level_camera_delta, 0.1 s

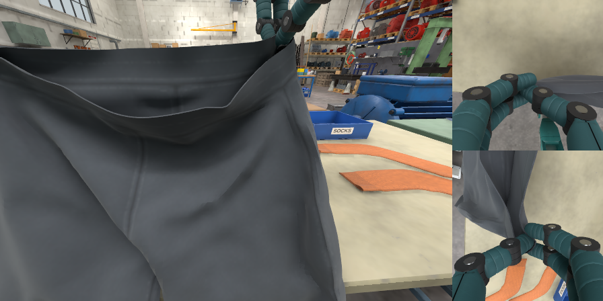R 65 -33 229, -3 97 25, -33 -24 91, 0, tips 0 -2 141, 12 5 144, -12 5 144. L -263 -34 201, -2 98 22, 100 0 7, 0, tips 0 1 142, 12 1 143, -12 -5 146. Base. Head -4 27. Camera 269, 0 45 89, 100 0 0

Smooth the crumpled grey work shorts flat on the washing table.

R499519521504500500500t500519487i500482491m500482490 L499519521504500500500t500477484i500515491m500523486 B500500500
